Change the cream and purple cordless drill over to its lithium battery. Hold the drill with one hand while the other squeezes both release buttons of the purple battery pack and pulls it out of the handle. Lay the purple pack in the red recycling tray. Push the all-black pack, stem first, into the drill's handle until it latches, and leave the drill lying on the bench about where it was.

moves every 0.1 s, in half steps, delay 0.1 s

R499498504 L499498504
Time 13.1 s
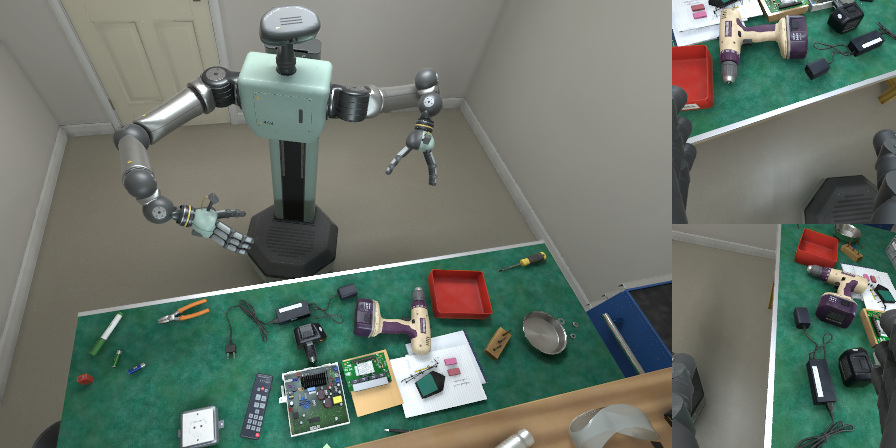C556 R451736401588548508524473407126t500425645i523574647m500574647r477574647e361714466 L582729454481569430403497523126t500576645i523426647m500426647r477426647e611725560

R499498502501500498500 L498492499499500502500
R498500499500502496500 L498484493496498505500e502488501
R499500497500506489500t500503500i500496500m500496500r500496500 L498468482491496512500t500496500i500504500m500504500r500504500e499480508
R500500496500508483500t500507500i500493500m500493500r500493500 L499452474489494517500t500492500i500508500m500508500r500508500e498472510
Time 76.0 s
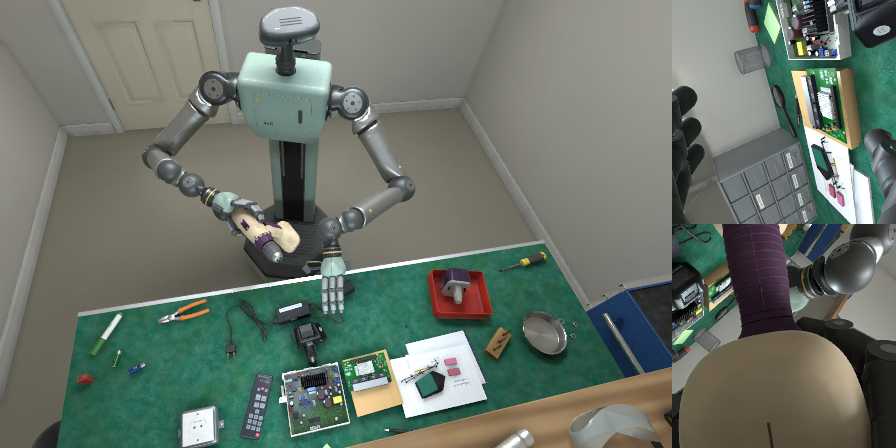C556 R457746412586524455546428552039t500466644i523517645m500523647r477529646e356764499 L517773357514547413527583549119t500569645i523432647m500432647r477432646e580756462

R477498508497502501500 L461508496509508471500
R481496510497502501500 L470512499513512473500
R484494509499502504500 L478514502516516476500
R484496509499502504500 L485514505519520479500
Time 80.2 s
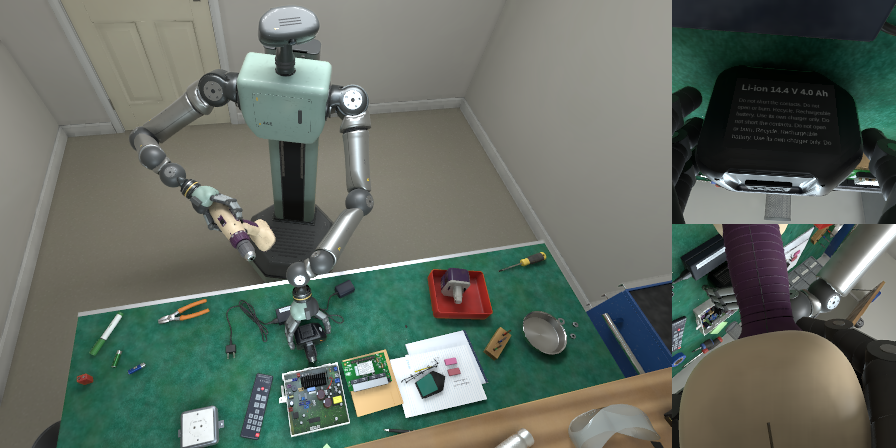C556 R439749417581533451556433548039t500466644i523517645m500523647r477529646e346757510 L500811347516583446596500529108t500564645i523437647m500438647r477439647e544758448

Lt500498500i500505500m500504500r500505500
Lt500497500i500505500m500504500r500505500
L502496505t500497500i500505500m500504500r500505500
Lt500496500i500505500m500504500r500505500
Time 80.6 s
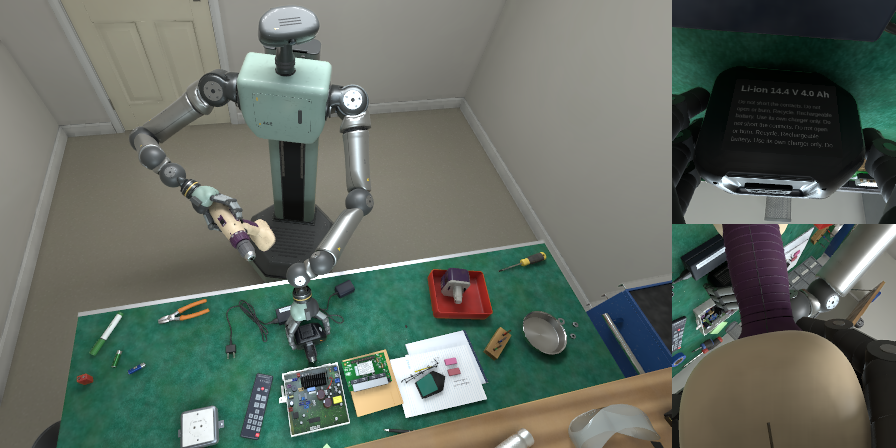C556 R439749417581533451556433548039t500466644i523517645m500523647r477529646e346757510 L500811347516583446596500529101t500561645i523443646m500443647r477445646e544758448

Lt500496500i500505500m500505500r500501500
L503498503t500496499i500501500m500505500
Lt500501500m500500499
Lt500479501i500512501m500510501r500512501
Lt500456495i500524500m500522500r500524500
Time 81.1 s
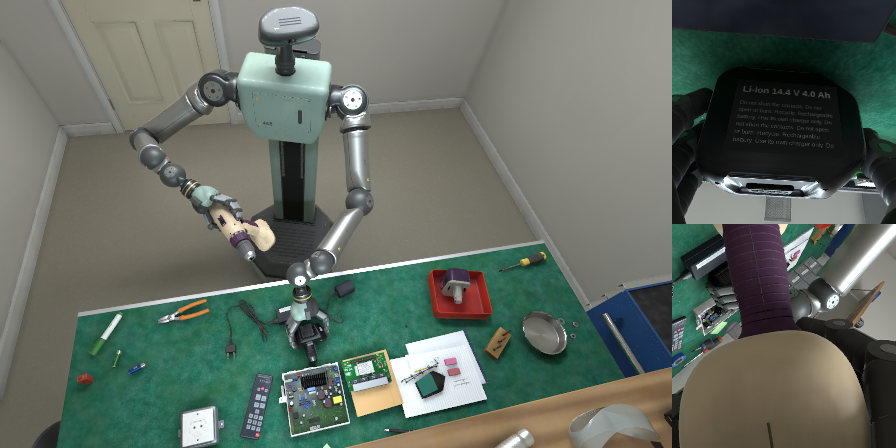C556 R439749417581533451556433548039t500466644i523517645m500523647r477529646e346757510 L500811347516583446596500529094t500558645i523447647m500447646r477447647e544758448

Lt500440485i500533497m500532498r500533497
hold
Lt500440483i500534496m500533497r500535496
L501494503i500535496m500534496
L501488503
L501474503
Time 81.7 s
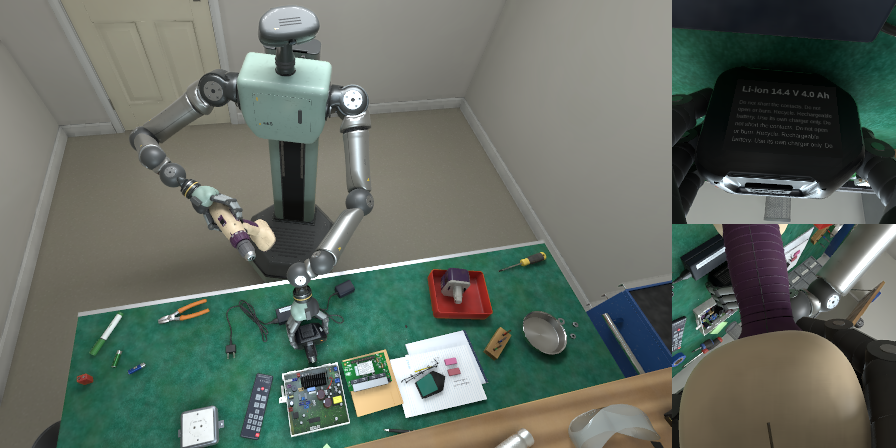C556 R439749417581533451556433548039t500466644i523517645m500523647r477529646e346757510 L500811347516583446596500529090t500556645i523448647m500448647r477448647e544758448

L500456504
R502492505i500476489r500471490 L503440508
R504492506 L510430512497502501500
R507490505496498500500 L526430523493504506500e522508509
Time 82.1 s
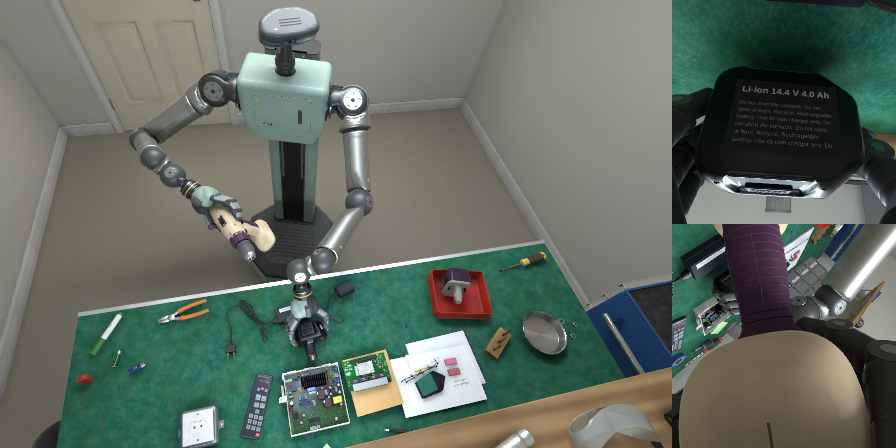C556 R439750416581533451556433548039t500466644i523517645m500523647r477529646e346757510 L500802348516583446596500529090t500556645i523448647m500448647r477448647e543758448

R512488502 L542440535490508509500
R516486502494496500500 L560454549487512512500
R520486503494494500500 L576466559482514512500
R520486503494494498500 L584472567482514514500
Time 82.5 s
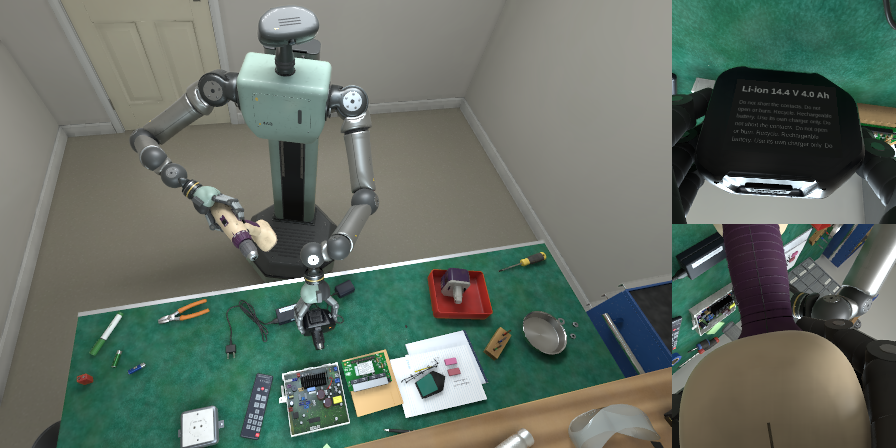C556 R442749416582532452555434550039t500466644i523517645m500523647r477529646e347757507 L510791355506579438597510521090t500556645i523448647m500448647r477448647e556767458

R520486503494494498500 L585472569481516516500
R518486503494494498500 L583474568481516516500
R518484503494494500500 L583474568480516518500
R518486503494494500500 L579474567480516518500
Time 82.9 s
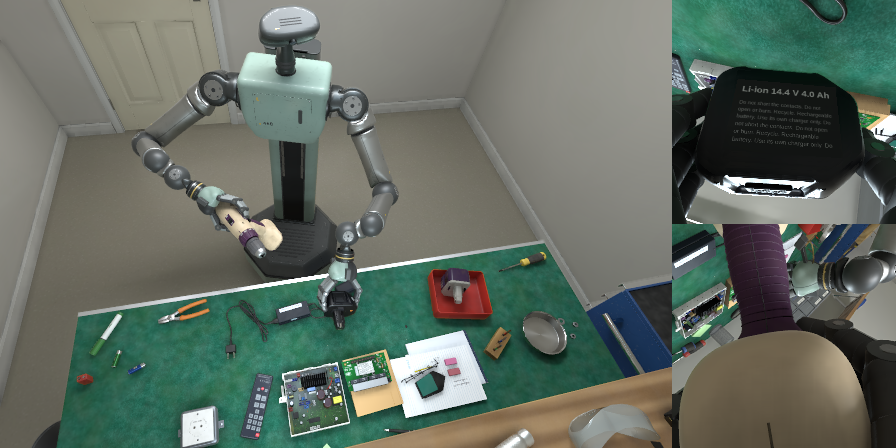C556 R446747416584530456552434555039t500466644i523517645m500523647r477529646e349758504 L529786369489569428597524508090t500556645i523448647m500448647r477448647e580772479

R519486501494494498500 L580474565481518516500
R518486503494494498500 L578474564479518515500
R518486503494494498500 L572476564479516515500
R520488503497494497500 L555484564477516508500
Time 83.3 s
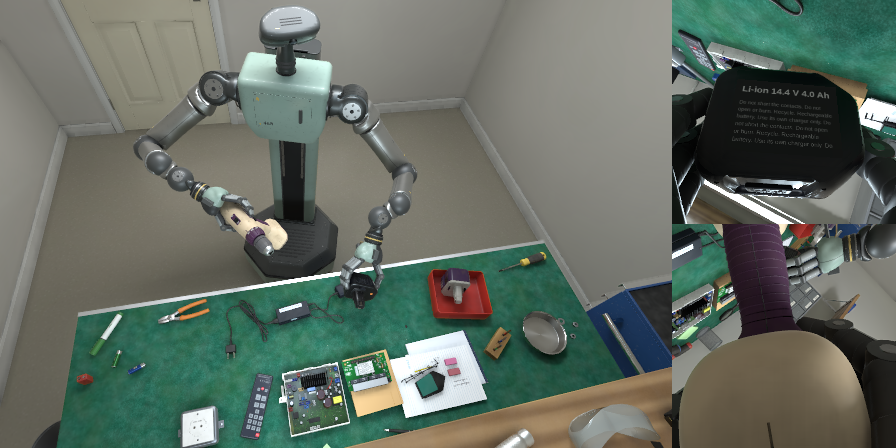C556 R451746416586529459549436559039t500466644i523517645m500523647r477529646e351759500 L546782382472555421593537492090t500556645i523448647m500448647r477448647e596771506

R522490504498494495500 L536492561476514501500
R525494507498492495500 L511506556476512495500
R528494506500492494500 L488516553472510489500
R529496507501492492500 L473524554470508484500
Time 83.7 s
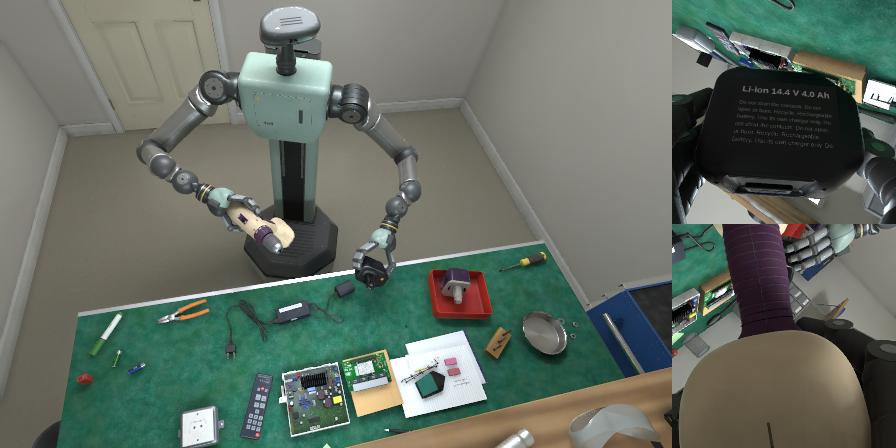C556 R456745416589526464544434561039t500466644i523517645m500523647r477529646e355761496 L553782394463541416591534477090t500556645i523448647m500448647r477448647e594775527

R531498510502492490500 L468526554471508480500
R532498512504492491500 L466526555471508480500
R534496511503492493500 L466528555471508480500
R542498512500496494500 L473530554474512484500
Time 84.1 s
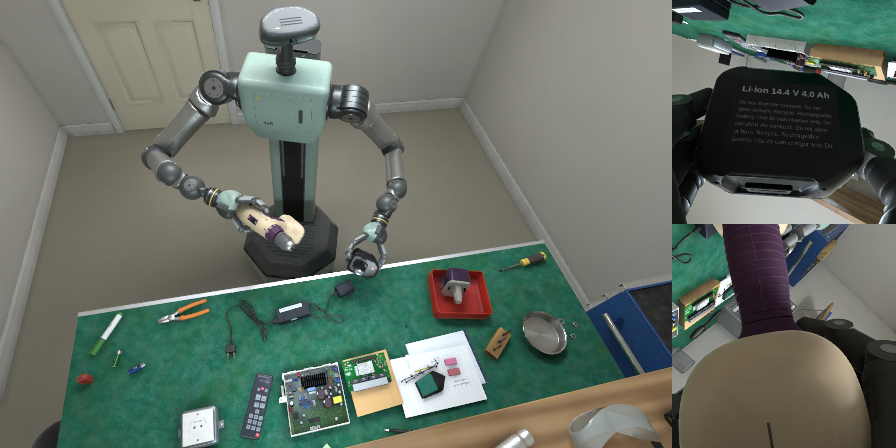C556 R464746418593522470536429561039t500466644i523517645m500523647r477529646e360764493 L546788406463527411593515466090t500556645i523448647m500448647r477448647e582780546

R551498511498500495500 L477530553475518486500
R563500516495502496500 L487532555478522490500
R571500517494506498500 L494532555481526493500
R578500519494510500500 L496532554483530494500
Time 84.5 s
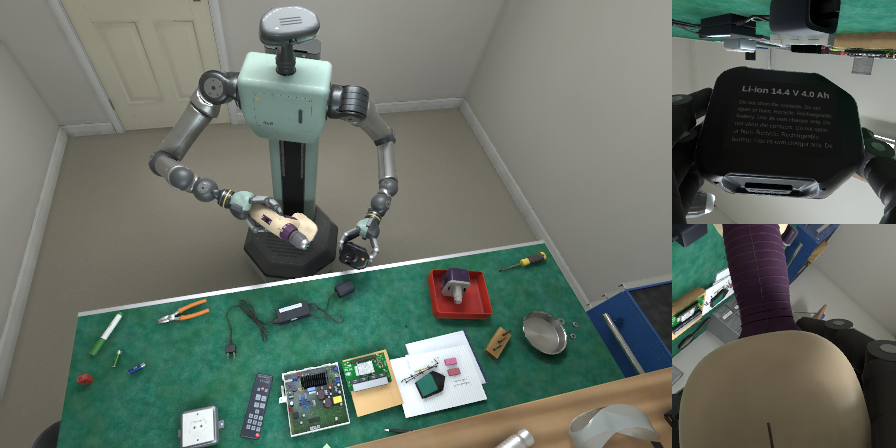C556 R476747419593520470535429561039t500466644i523517645m500523647r477529646e367769490 L542795417453516413588499452090t500556645i523448647m500448647r477447647e581777556

R580498520491512501500 L499532553485532494500
R580498520491510501500 L499534553485534494500
R578498519492510499500e566534489 L498532551485532494500
R570498518492510499500e565532493 L497528546487528495500
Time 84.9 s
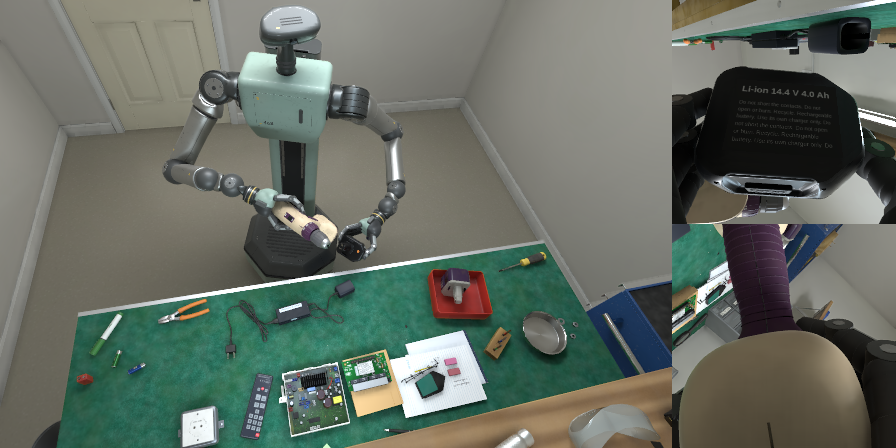C556 R494749423590520462540432561039t500466644i523517645m500523647r477529646e380776487 L541803429434509425574488433090t500556645i523448647m500448647r477447647e589771555

R558498516494508500500e557526496 L497522542489524496500
R538496513 L497512529493518497500
R522494510496502499500 L497506520496512499500
R508494507496502499500
